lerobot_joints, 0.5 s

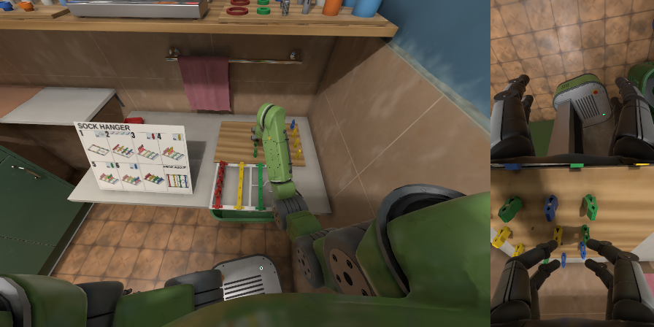R joints -2 10 31 91 125 128 57, 624 -210 918, 50 -12 -86, 24 97 0, 42, tips 18 -29 147, 18 29 146, -18 29 146, -18 -28 146. L joints 90 -46 53 89 40 -118 105, 83 440 684, 0 0 -100, 91 -42 0, 126, tips 18 74 147, 18 -74 147, -18 -74 147, -18 74 147. Torso joints 634. Base. Head -12 54. Camera 103 -14 1471, 57 -12 -81, -20 -98 0
{"right_j1.pos": -2.5, "right_j2.pos": 10.4, "right_j3.pos": 31.4, "right_j4.pos": 90.9, "right_j5.pos": 125.4, "right_j6.pos": 128.4, "right_j7.pos": 56.6, "right_grip.pos": 33, "right_thumb_x.pos": 18.2, "right_thumb_y.pos": -29.0, "right_thumb_z.pos": 146.8, "right_index_x.pos": 18.4, "right_index_y.pos": 29.1, "right_index_z.pos": 146.2, "right_middle_x.pos": -18.4, "right_middle_y.pos": 28.7, "right_middle_z.pos": 146.4, "right_ring_x.pos": -18.4, "right_ring_y.pos": -28.4, "right_ring_z.pos": 146.5, "left_j1.pos": 89.7, "left_j2.pos": -46.0, "left_j3.pos": 52.8, "left_j4.pos": 88.9, "left_j5.pos": 40.0, "left_j6.pos": -117.9, "left_j7.pos": 105.1, "left_grip.pos": 100, "left_thumb_x.pos": 18.4, "left_thumb_y.pos": 74.0, "left_thumb_z.pos": 146.6, "left_index_x.pos": 18.4, "left_index_y.pos": -74.0, "left_index_z.pos": 146.6, "left_middle_x.pos": -18.4, "left_middle_y.pos": -74.1, "left_middle_z.pos": 146.5, "left_ring_x.pos": -18.4, "left_ring_y.pos": 74.1, "left_ring_z.pos": 146.5, "t1.pos": 634.0, "forward.pos": 0.0, "left.pos": 0.0, "turn_left.pos": 0.0, "pan.pos": -11.6, "tilt.pos": 54.4}

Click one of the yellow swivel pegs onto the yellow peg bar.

{"right_j1.pos": 3.5, "right_j2.pos": 17.4, "right_j3.pos": 25.4, "right_j4.pos": 84.6, "right_j5.pos": 134.5, "right_j6.pos": 118.6, "right_j7.pos": 58.6, "right_grip.pos": 34, "right_thumb_x.pos": 18.2, "right_thumb_y.pos": -28.9, "right_thumb_z.pos": 146.3, "right_index_x.pos": 18.4, "right_index_y.pos": 29.2, "right_index_z.pos": 146.1, "right_middle_x.pos": -18.4, "right_middle_y.pos": 28.8, "right_middle_z.pos": 146.4, "right_ring_x.pos": -18.4, "right_ring_y.pos": -28.7, "right_ring_z.pos": 146.5, "left_j1.pos": 89.8, "left_j2.pos": -46.0, "left_j3.pos": 52.8, "left_j4.pos": 88.9, "left_j5.pos": 40.0, "left_j6.pos": -117.9, "left_j7.pos": 105.0, "left_grip.pos": 100, "left_thumb_x.pos": 18.4, "left_thumb_y.pos": 74.0, "left_thumb_z.pos": 146.6, "left_index_x.pos": 18.4, "left_index_y.pos": -74.0, "left_index_z.pos": 146.6, "left_middle_x.pos": -18.4, "left_middle_y.pos": -74.1, "left_middle_z.pos": 146.5, "left_ring_x.pos": -18.4, "left_ring_y.pos": 74.1, "left_ring_z.pos": 146.5, "t1.pos": 634.0, "forward.pos": 0.0, "left.pos": 0.0, "turn_left.pos": 0.0, "pan.pos": -11.5, "tilt.pos": 54.4}
